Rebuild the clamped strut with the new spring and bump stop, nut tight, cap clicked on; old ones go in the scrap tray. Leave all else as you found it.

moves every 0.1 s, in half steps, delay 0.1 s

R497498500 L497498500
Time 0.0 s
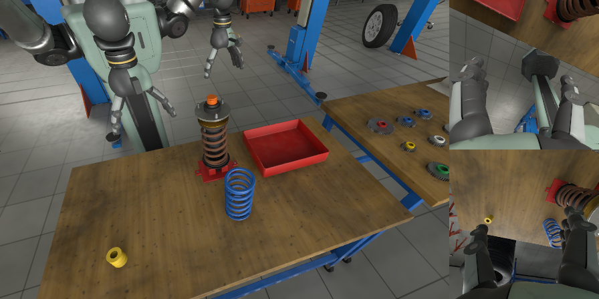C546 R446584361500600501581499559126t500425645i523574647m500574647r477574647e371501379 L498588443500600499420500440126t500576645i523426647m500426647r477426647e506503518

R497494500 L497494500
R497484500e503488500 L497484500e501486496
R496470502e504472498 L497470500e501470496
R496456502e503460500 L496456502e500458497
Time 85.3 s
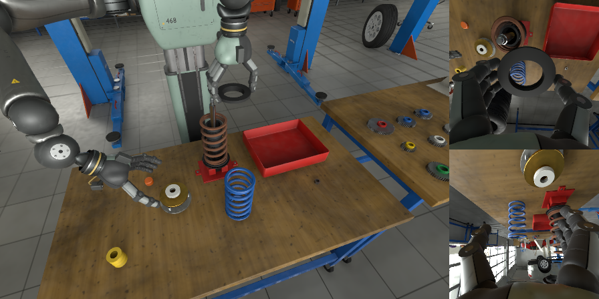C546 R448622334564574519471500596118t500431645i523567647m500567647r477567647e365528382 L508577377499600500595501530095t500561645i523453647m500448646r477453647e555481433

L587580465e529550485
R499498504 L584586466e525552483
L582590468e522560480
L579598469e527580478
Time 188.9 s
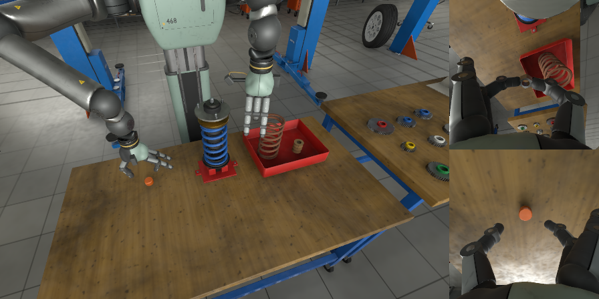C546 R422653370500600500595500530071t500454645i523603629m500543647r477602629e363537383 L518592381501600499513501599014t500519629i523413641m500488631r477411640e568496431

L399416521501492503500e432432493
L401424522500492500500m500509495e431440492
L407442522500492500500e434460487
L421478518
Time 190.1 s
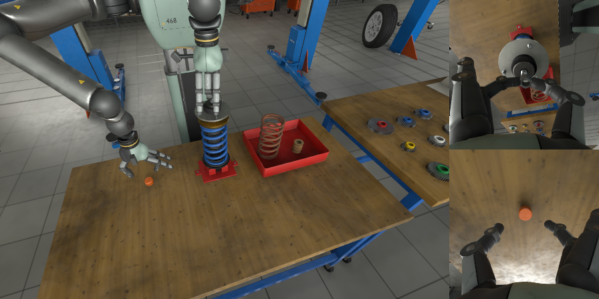C546 R422653370500600500595500530071t500454645i523603629m500543647r477602629e364537383 L489582387500600500505500600014t500520629i523413641m500488630r477411640e549487425

R501498503
R505498504 L506500502
hold
hold
hold
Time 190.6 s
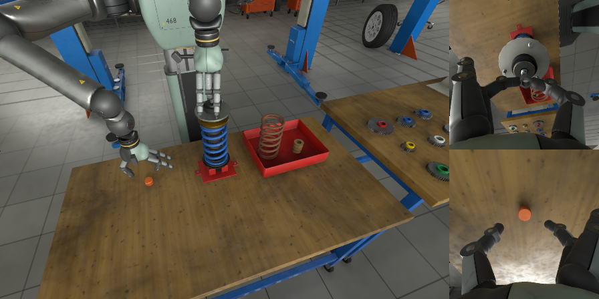C546 R422653370500600500595500530071t500454645i523603629m500543647r477602629e364537383 L489582387500600500505500600014t500520629i523413641m500488630r477411640e549487425

L502504501
L503510499t500492497i500498499m500514492r500499499
L502512501t500488494m500519487
L501512503m500519487r500501500
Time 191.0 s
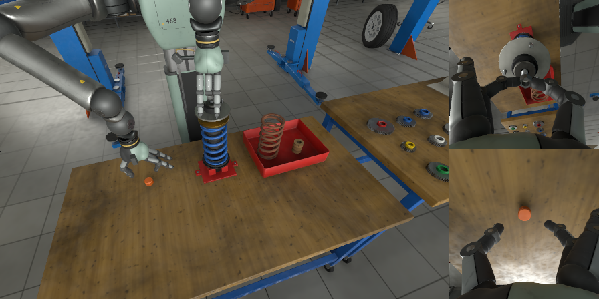C546 R422653370500600500595500530071t500454645i523603629m500543647r477602629e364537383 L489583386500600500505500600014t500519629i523412641m500488630r477411640e549488425

L501512503498500499500t500487494m500521487r500503502
L501510503r500505503
L501508503r500505503
L501506503500508500500m500521486r500503501
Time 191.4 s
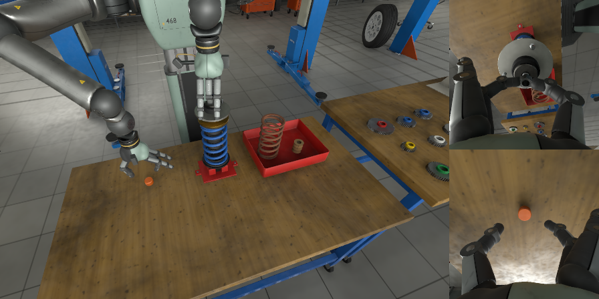C546 R422653370500600500595500530071t500454645i523603629m500543647r477602629e364537383 L489586386500600500505500600013t500519629i523411640m500488631r477414641e549489424

L501504504500548500500e493492502
L501500504500590500500t500487493r500502501
L501500504502610501500r500504502e485478507
L501500504502614501500
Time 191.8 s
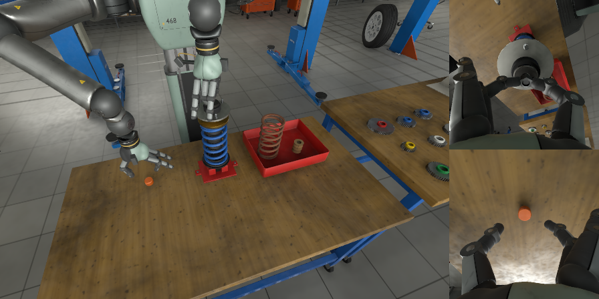C546 R422653370500600500595500530071t500454645i523603629m500543647r477602629e364537383 L489587386500600499548500587013t500519629i523411640m500488631r477418643e547486425

L501500504500612500500e482476508
L501500504500614500500
L502500505502614501500e480476510
L502500505502614501500r500502500
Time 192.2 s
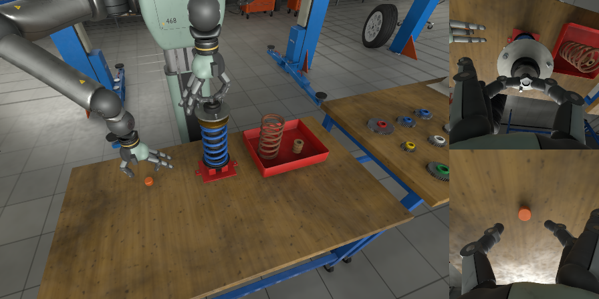C546 R422653370500600500595500530071t500454645i523603629m500543647r477602629e364537383 L489587387500600499598500522013t500519629i523411640m500488631r477421645e544481427

L502500505500614500500
L504500506500614500500e478476509
L504500506500614500500
L505500504500614500500
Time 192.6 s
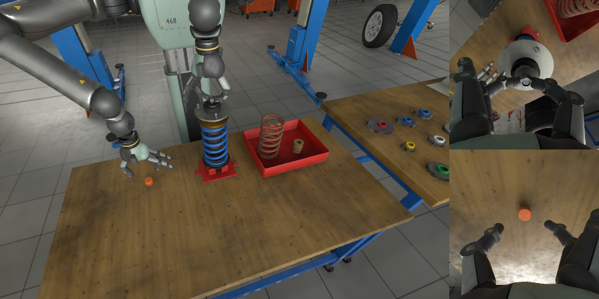C546 R422653370500600500595500530071t500454645i523603629m500543647r477602629e364537383 L489587387500600500581500441013t500519629i523411640m500488631r477423645e540476430

L505500504500614500500e474478512
L505500504500616500500
L506498502498614499500
L506498502498612499500e474480512
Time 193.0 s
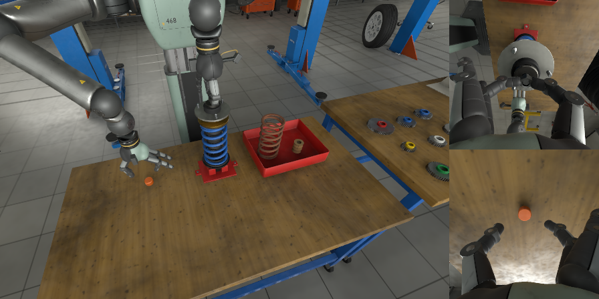C546 R422653370500600500595500530071t500454645i523603629m500543647r477602629e364537383 L489587388500600500509500400013t500519629i523411640m500488631r477423645e536471433

L506500502500614500500e488492504
L506500500500612500500
L504498499499614502500e501502498
L504498499499614502500e501504498
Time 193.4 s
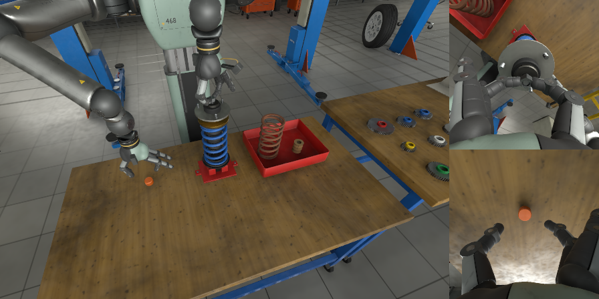C546 R422653370500600500595500530071t500454645i523603629m500543647r477602629e364537383 L490587388500600500431500427013t500519629i523411640m500488631r477423645e533469434

L504500499499614502500e501506496
L503500499500614500500e502506494
L503498499500616500500e499504496
L502498501499614502500e502506494
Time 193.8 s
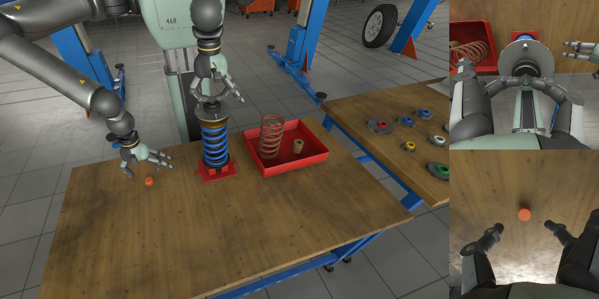C546 R422653370500600500595500530071t500454645i523603629m500543647r477602629e364537383 L490587387501600500400501504013t500519629i523411640m500488631r477423645e533470434

L502500501499614502500
L500500500501616503500
L500498500500614500500
L500498500500606500500
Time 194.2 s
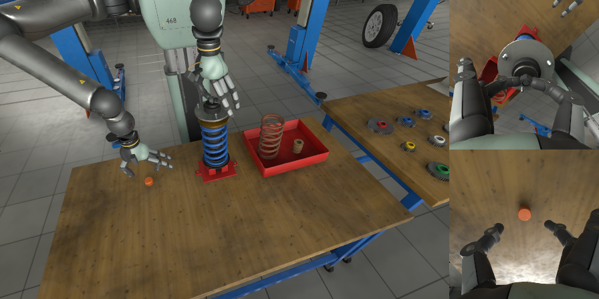C546 R422653370500600500595500530071t500454645i523603629m500543647r477602629e364537383 L490587386500600500437500578013t500519629i523411640m500488631r477423645e530468435

L501498503502566501500
L503498503502524501500
hold
hold
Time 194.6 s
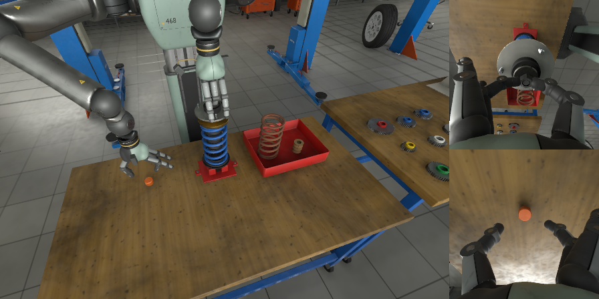C546 R422653370500600500595500530071t500454645i523603629m500543647r477602629e364537383 L489587386500600500473500596013t500519629i523411640m500488631r477423645e528466436

L502496505500496500500t500490495m500516490
L502496505500492500500t500497498m500506497
L502496505500492500500t500501500m500501500
L502496505499486502500m500499500
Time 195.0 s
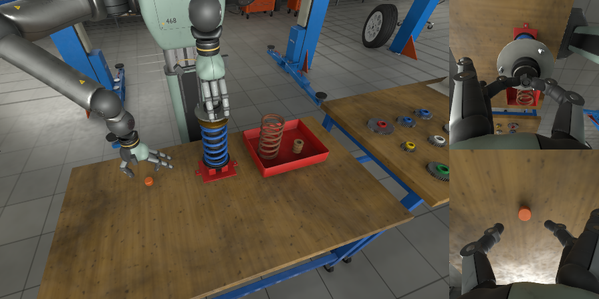C546 R422653370500600500595500530071t500454645i523603629m500543647r477602629e364537383 L490587386501600500471500596014t500519629i523411640m500488631r477423645e528466436

L501496504499448502500t500501500
L501498504500406500500m500500499
L501500504500386500500t500503500i500498499m500498499r500497499
L501500504500382500500t500507499i500494496m500492498r500490495
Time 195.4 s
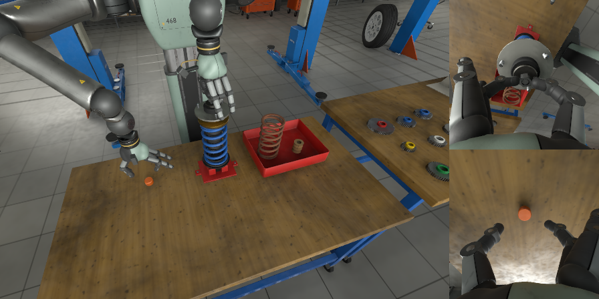C546 R422653370500600500595500530071t500454645i523603629m500543647r477602629e364537383 L490587387500600500429500570019t500521630i523411640m500485632r477423645e533470434

L501498504500384500500t500508499m500490498r500486493e522522485
L501498504498382499500t500504499i500494496r500486492
L501498504499382497500t500499500i500496496m500497500r500488492
L501500504500380500500i500495496m500501501r500489492
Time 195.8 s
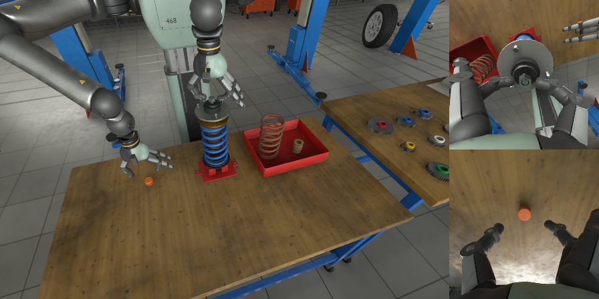C546 R422653370500600500595500530071t500454645i523603629m500543647r477602629e364537383 L490587387500600500400500491034t500527628i523406636m500476630r477408637e539474431

L501500503500380500500i500492493r500492494e520526486
L501498503500382500500t500498500r500495496
L501498503498382499500
L501498503498380499500t500499500
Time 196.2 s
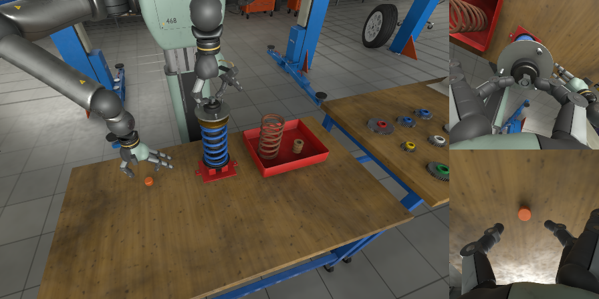C546 R422653370500600500595500530071t500454645i523603629m500543647r477602629e364537383 L490587387500600500444500417030t500525629i523399630m500477631r477398630e544480428

L501500504500382500500e511524487
L499500502500384500500
L499498502500382500500
L501498503501382498500
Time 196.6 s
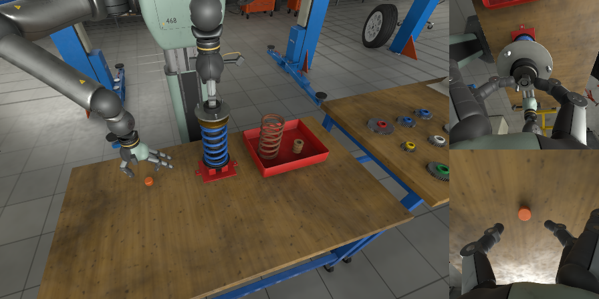C546 R422653370500600500595500530071t500454645i523603629m500543647r477602629e364537383 L489587387500600500529500404030t500524629i523398629m500477631r477398630e547485426

L501498503501384498500e507524487
L501500503498382499500
L501500503498382499500e510524491
L501500503500382500500e505516493
